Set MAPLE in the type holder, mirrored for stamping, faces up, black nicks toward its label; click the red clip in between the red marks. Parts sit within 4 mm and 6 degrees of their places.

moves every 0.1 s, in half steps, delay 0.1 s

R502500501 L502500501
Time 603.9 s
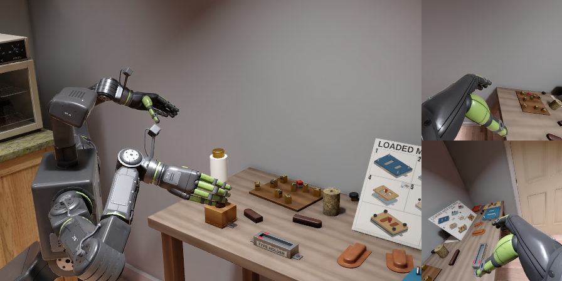C519 R495650581571552546561485422096t515488623i521606624m504606625r487607622l472604602e434663512 L454642718570561463452502413096t515512623i521394624m504394625r487393622l472396602e361646763

Lm500502500
Li498500500m500519499r500511501l500502501
Li496500500m500544485r500542494l502524507
Li495500500m502555462r502563467l506554496
Lm502541456r503551448l507561468
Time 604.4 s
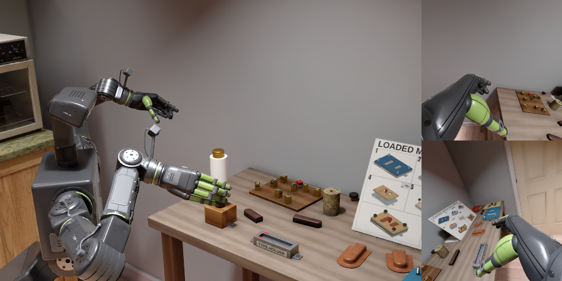C519 R495650581572552546561485422096t515488623i521606624m504606625r487607622l472604602e434663512 L454642718570561463452502413086t515512623i518395624m504428618r487422620l473411608e361647763

Li498500500m502518469l505539455
Ll501511465
Lm500501494l500499484
Lm500500495r500500495l500499494
R503496500 L503496500l501500497
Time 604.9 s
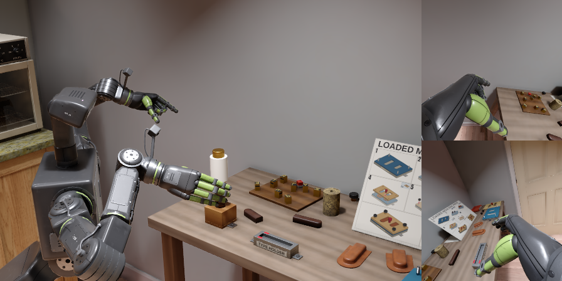C519 R495650581571552546561485422096t515488623i521606624m504606625r487607622l472604602e434663512 L454642718570561463452502413072t515512623i516395624m506457577r490460570l478461562e361647763

R503488500e500490500 L503488500e498488499
R501478498e498478499 L501478498e500478500
R500468500e498468499 L500468500e502468501
R502460501e500460500 L502460501e502460501
R502454501e502454501 L502452501e498452499
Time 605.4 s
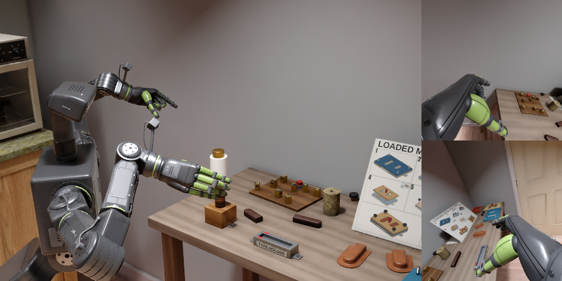C519 R495644581571552546561485422096t515488623i521606624m504606625r487607622l472604602e434659512 L454637718570561463452502413072t515512623i516395624m506456574r490460567l479461560e361642763

R503444500e503450502 L503444500e496446495
R503448500e503454502 L503450500e498452496
R502458501e502460501 L503456500e500458500
R500460500e500460500 L502458501e500460500
R500460500e498460499 L502460501e500462500
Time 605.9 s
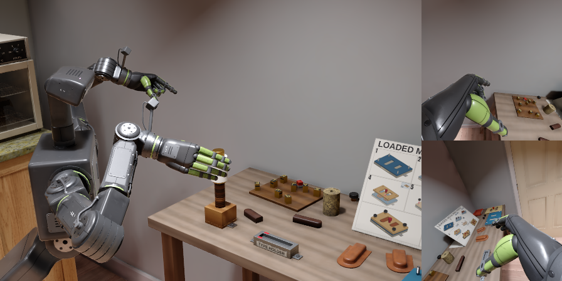C519 R496631581571552546561485422096t515488623i521606624m504606625r487607622l472604602e434647512 L454624718570561463452502413072t515512623i516395624m506456574r490460567l479461560e360629763

R501462498e498462499 L500464500e500464500
R503460500e500462500 L500462500e500462500
R502460501e500460500 L500458500e502460501
R502460501e500460500 L503458500e502458501
R500456500e500458500 L503456500e500456500
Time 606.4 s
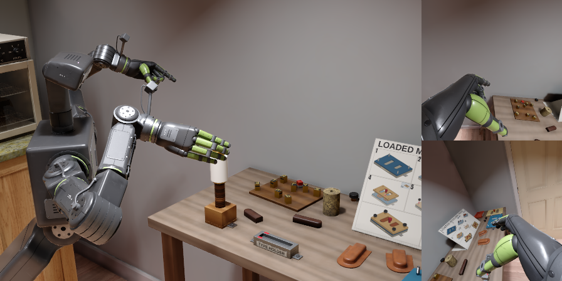C519 R496620581571552546561485422096t515488623i521606624m504606625r487607622l472604602e434636512 L454613718570561463452502413072t515512623i516395624m506456574r490460567l479461560e360618763

R500460500e498458499 L502460501e500460500
R500456500e500458500 L500456500e500458500
R502456501e500458500 L500458500e500458500
R502458501e500458500 L500458500e502458501
R500456500e498456499 L500456500e502458501
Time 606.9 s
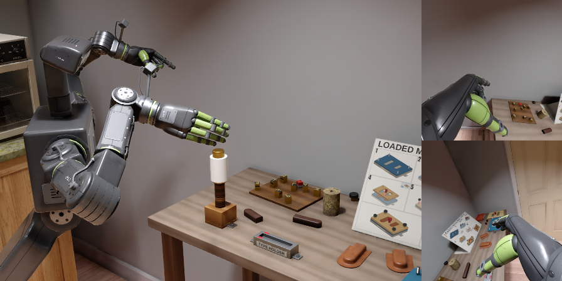C519 R496609581571552546561485422096t515488623i521606624m504606625r487607622l472604602e434624512 L454601718570561463452502413072t515512623i516395624m506456574r490460567l479461560e360607763

R501458498e498458499 L502456501e500458500
R501456498e500458500 L502456501e500456500
R500460500e498458499 L501460498e502458501
R500466500e497458498 L501466498e504464505
R500476500e495468496 L500476500e504476505
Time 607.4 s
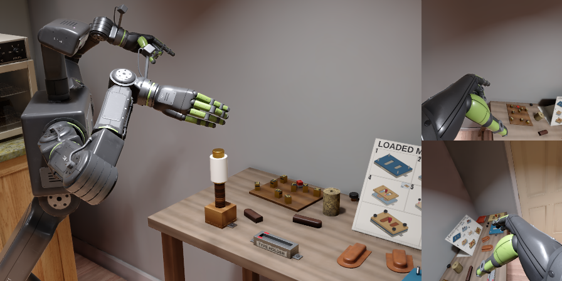C519 R496598581571552546561485422096t515488623i521606624m504606625r487607622l472604602e434613512 L455590718570561463452502413072t515512623i516395624m506456574r490460566l479461560e360595763

R500484500e498482499 L499484502e502486501
Le498496499
hold
hold
hold
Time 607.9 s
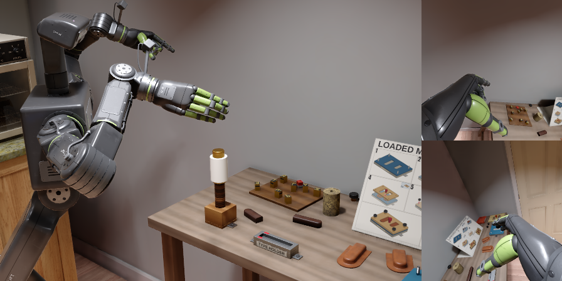C519 R496595581571552546561485422096t515488623i521606624m504606625r487607622l472604602e434609512 L455588718570561463452502413072t515512623i516395624m506456574r490460566l479461560e361592763

hold
B500498497
B501490485
B503479468
R503502490 B504468452
L506496482 B504460441
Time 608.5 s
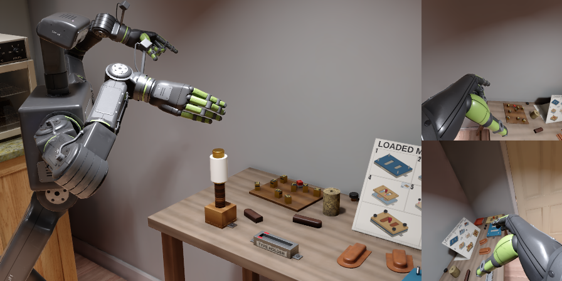C519 R493595574574553543558485420096t515488623i521606624m504606625r487607622l472604602e429609505 L459588712568560459447502415072t515512623i515394624m506456574r490460566l479461560e368592760

B505457436
B505457435
B504462442
B503469453
B502480468
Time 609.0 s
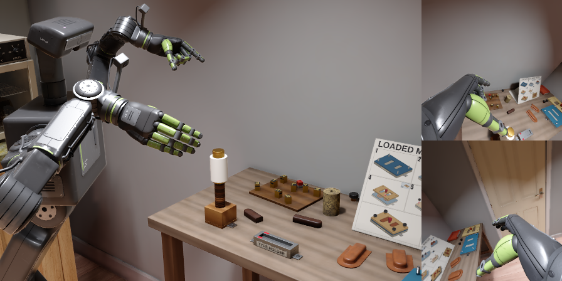C519 R482596525581552525538486408096t515488623i521606624m504606625r487607622l472604602e403609476 L479588667557561445430502429072t515512623i516394624m506456574r490460566l479461560e401592738

B501491486
B505497490
B515497478
B526494460
B536490445
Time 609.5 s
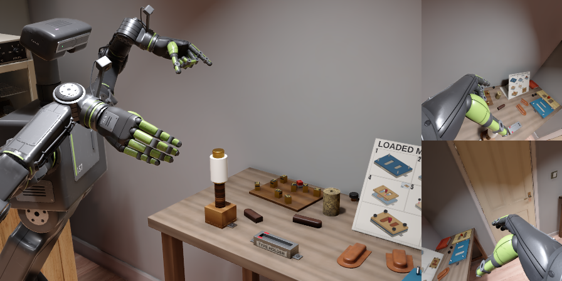C519 R474594513584552518530485406096t515488623i521606624m504606625r487607622l472604602e394608469 L484587655553560440424502435072t515512623i515394624m506456574r490460566l479461560e415593730

B541487438
B542486435
B539488439
B532491450
B523493463
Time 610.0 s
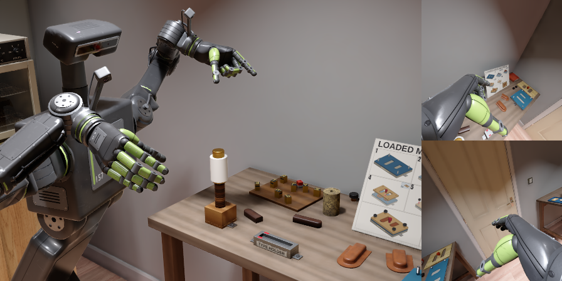C519 R473596482585553499508486401096t515488623i521606624m504606625r487607622l472604602e381609460 L515588619537561430411502454072t515512623i515394624m506456574r490460566l479461560e460592710

B512496480
hold
hold
hold
hold
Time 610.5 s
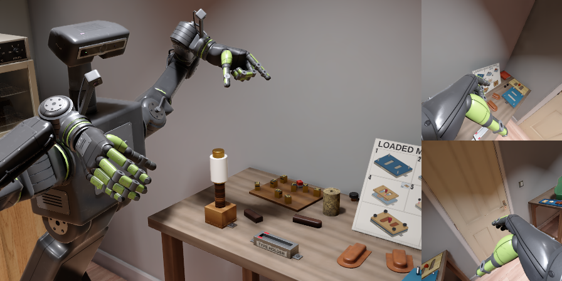C519 R468595475585552493501485401096t515488623i521606624m504606625r487607622l472604602e377608458 L519587608533561428408502460072t515512623i515395624m506456574r490460566l479461560e473592701

hold
hold
hold
hold
hold
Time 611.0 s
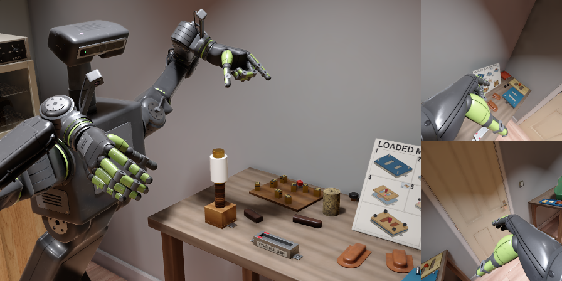C519 R469595474585553493501485401096t515488623i521606624m504606625r487607622l472604602e377609458 L520588608533561428408502460072t515512623i515394624m506456574r490460566l479461560e473592701

L508510513t500494502i500506502
L521524522503502502500t500488501i500511501
L539540528511508505500i500512501
L555550530519514508500t500489500i500511500
L564552524523518509500t500489500i500512500
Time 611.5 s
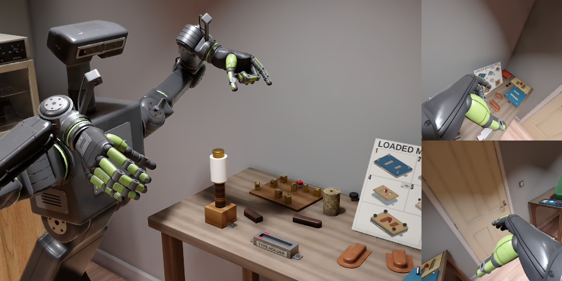C519 R469595475585552493501485401096t515488623i521606624m504606625r487607622l472604602e377609458 L524593612530564429407502463056t515502625i516406626m506456574r490460566l479461560e480603701

L569552518527520510500t500488500i500512500
L569550513531520508500t500488500i500511500
L567548514531520505500t500489500i500512500
L563546516529522504500t500490500i500512500
L562546517529522504500t500491500i500505500
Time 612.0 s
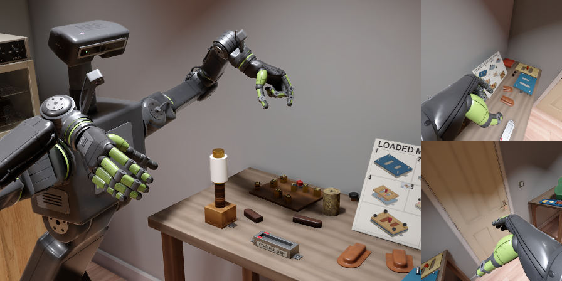C519 R469595475585552493501485401096t515488623i521606624m504606625r487607622l472604602e377608458 L542607617511582444402502482031t515485625i516423626m506456574r490460566l479461560e486610699

L558546522530522502500t500492500i500505500
L554548524532522501500t501492498i501512497m500500499r500499499l500500499
L547546527530522499500t500497500i499503500m500500501r500499500
L538546533530522499500t501489497i501511497m500500499r500499499l500500499
L531548539531522498500t499503501i499496501m500500501r499500500
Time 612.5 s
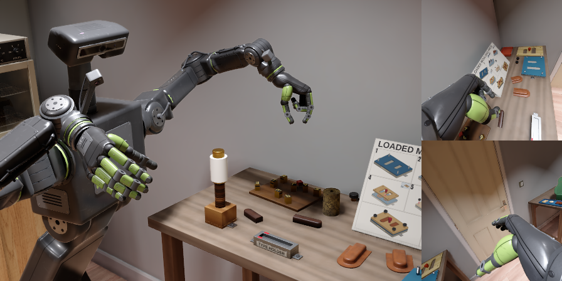C519 R469595475585552493501485401096t515488623i521606624m504606625r487607622l472604602e377608458 L557621624500595468400501504012t516473624i516437624m506457574r490460566l479461559e485597697

L526550546531520495500t499503501i499496501
L518548550529520494500l500500501
L512550555529522494500
L507550559530522492500r501500500e492542514
L502550558530522492500e475502514
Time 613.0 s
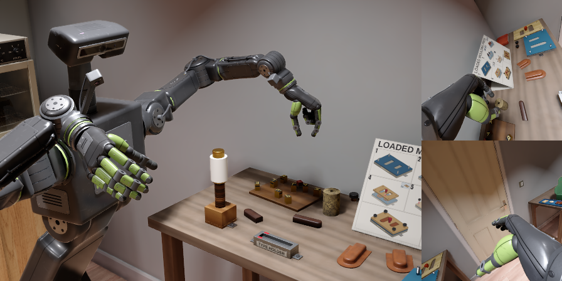C519 R469595475585552493501485401096t515488623i521606624m504606625r487607622l472604602e377609458 L564636637500600496403501524015t515474625i515433626m506456575r489460566l479461560e487603698

L498546560531522491500
L496550564530522489500
L496550564528522488500
L498550560525520489500
L504548552521516491500
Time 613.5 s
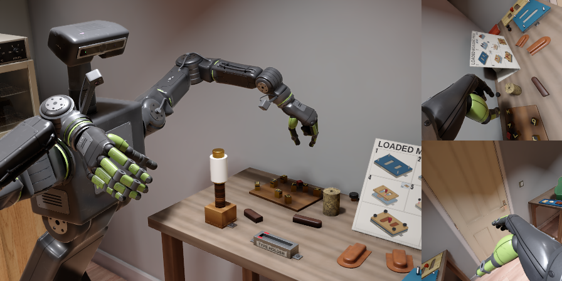C519 R469595475585552493501485401096t515488623i521606624m504606625r487607622l472604602e377609458 L565650655511597522410501544016t515475625i515433626m506456575r490460566l479461560e478597701

L512544545516512492500
L513536534509508494500
L511526523
L506514509
hold
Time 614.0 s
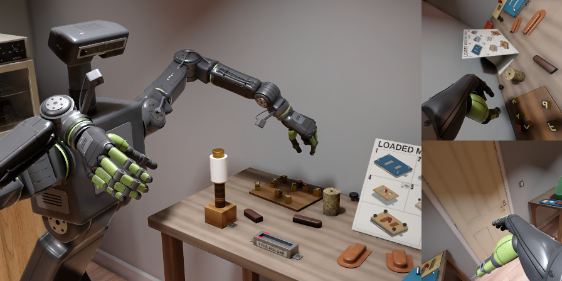C519 R469595475585552493501485401096t515488623i521606624m504606625r487607622l472604602e377609458 L569661667520593532415500553016t515475625i515433626m506456575r490460566l479461560e476595701

hold
hold
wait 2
L497496500
L497494500
hold
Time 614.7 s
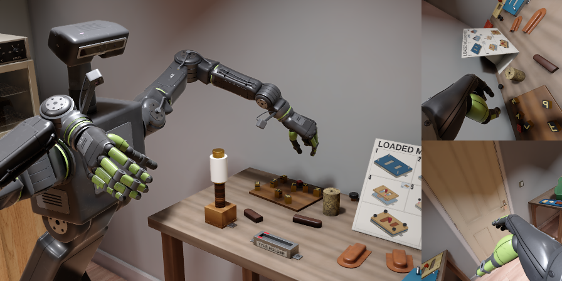C519 R469595475585552493501485401096t515488623i521606624m504606625r487607622l472604602e377609458 L569661667520593532415500552016t515475625i515433626m506456575r490460566l479461560e477595701

hold
L498498499
L498502499
L503514500
L506532502
L511550505502498501500
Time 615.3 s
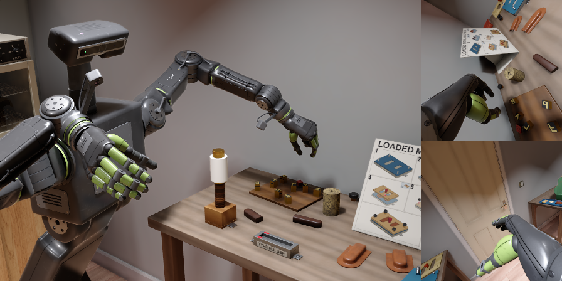C519 R469595475585552493501485401096t515488623i521606624m504606625r487607622l472604602e377609458 L569663667520593531415500552016t515475625i515433626m506456575r490460566l479461560e477596701

L515562506
L517568507501496498500
L514566508
L511558505500498500500
L509548504
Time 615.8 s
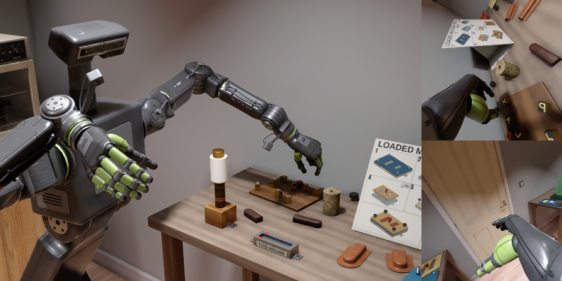C519 R469595475585553493501485401096t515488623i521606624m504606625r487607622l472604602e377609458 L574681669519593533414500550016t515475625i515433626m506456575r490460566l479461560e483605700

L506536505
L503524502
L503510500
hold
hold
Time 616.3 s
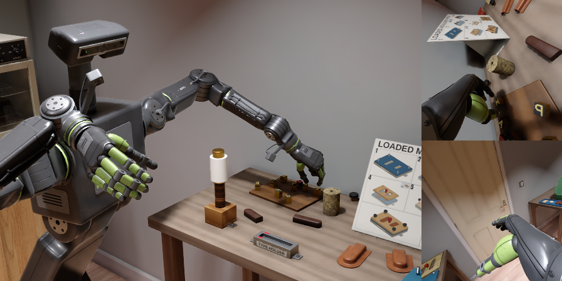C519 R469595475585552493501485401096t515488623i521606624m504606625r487607622l472604602e377609458 L576688669518593532414500550016t515475625i515433626m506456575r490460566l479461560e486611700

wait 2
L505500506
L513506512
L518516513
L515524511
L508526506
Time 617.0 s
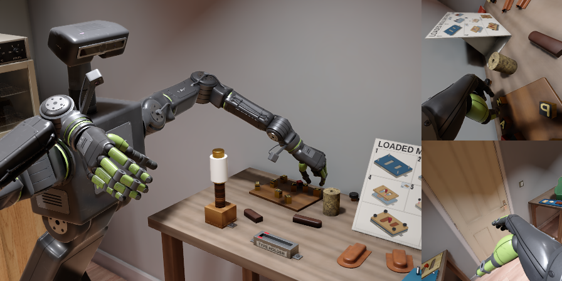C519 R469595475585552493501485401096t515488623i521606624m504606625r487607622l472604602e377609458 L578690671519593533414500550016t515475625i515433626m506456575r490460566l479461560e487614699

L502524501
L497518500
L497514500
hold
L498500499
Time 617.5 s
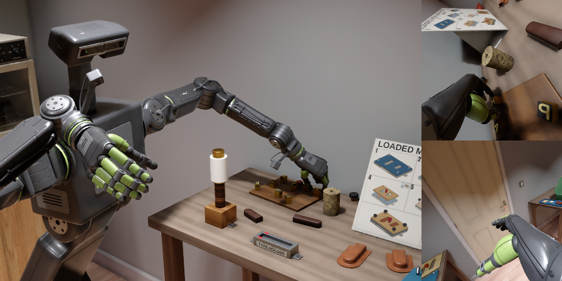C519 R469595475585552493501485401096t515488623i521606624m504606625r487607622l472604602e377609458 L580696672519593532414500550016t515475625i515433626m506456575r490460566l479461560e489618698

hold
Lt500493500i500506500
hold
Lt500494500i500506500
Li500502500
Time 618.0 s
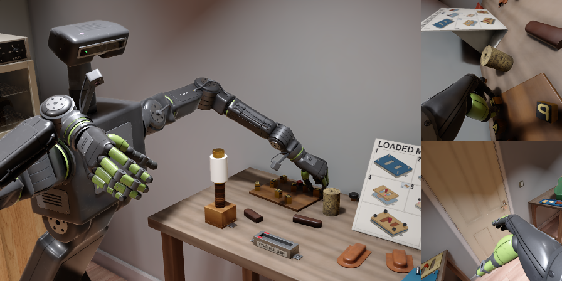C519 R469595475585552493501485401096t515488623i521606624m504606625r487607622l472604602e377609458 L580697672519593533414500550008t515470625i515437626m506457575r490460566l479461560e489618698

Lt501493498i502508498m500500499l500500499
Lt501486495i502515495m500500497r500500497l501500497
Lt502480493i503520492
Li503519493m500500497r500500497
Lm500500497r500500497l501500497
Lm500500497
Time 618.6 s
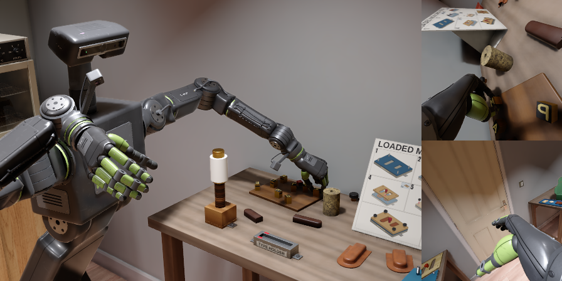C519 R469595475585552493501485401096t515488623i521606624m504606625r487607622l472604602e377609458 L580697672519593533414500550006t515468624i515439625m506456572r491460563l479461557e489618698

Lm500500497r499500497
Lm500500497r499500497l500500498
hold
L498488499m500500497r500499497l500499498
L498470499
L495448496501496498500m500500497l500499499
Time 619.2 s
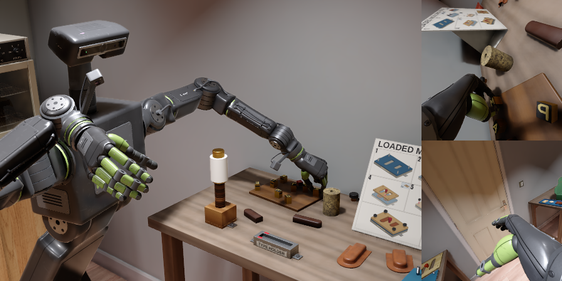C519 R469595475585553493501485401096t515488623i521606624m504606625r487607622l472604602e377609458 L580696672519593532414500550006t515468624i516439625m506456567r490460558l479461553e489618698

L493428490500490500500
L484426481500480500500
L476442472500470500500m500499499r500499499l500499499
L469460468500464500500
L466470468501464498500
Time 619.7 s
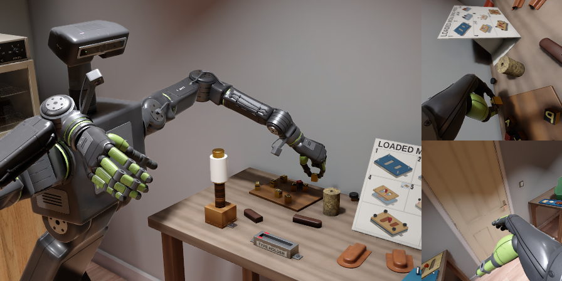C519 R469595475585552493501485401096t515488623i521606624m504606625r487607622l472604602e377609458 L576681669514593535407500538006t515468624i516439625m506456564r490459557l479459552e486612700

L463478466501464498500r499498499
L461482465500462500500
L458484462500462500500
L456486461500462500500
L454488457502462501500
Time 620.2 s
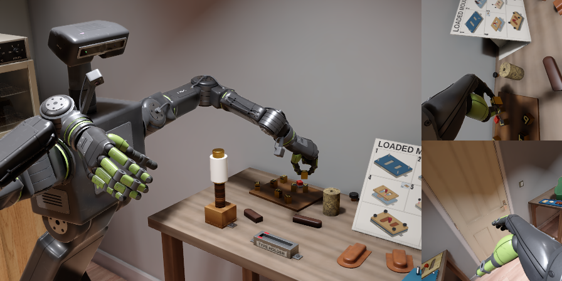C519 R469595475585552493501485401096t515488623i521606624m504606625r487607622l472604602e377609458 L566676660502592538400500504007t515468624i516439625m506455563r490457556l478459551e489617698

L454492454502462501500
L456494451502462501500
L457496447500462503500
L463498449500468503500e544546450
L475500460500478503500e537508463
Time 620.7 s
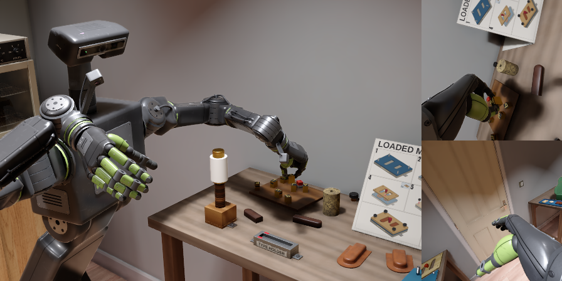C519 R469595475585552493501485401096t515488623i521606624m504606625r487607622l472604602e377609458 L554673647489592537405501469007t515468624i516439625m506455563r490457556l478459551e499634689

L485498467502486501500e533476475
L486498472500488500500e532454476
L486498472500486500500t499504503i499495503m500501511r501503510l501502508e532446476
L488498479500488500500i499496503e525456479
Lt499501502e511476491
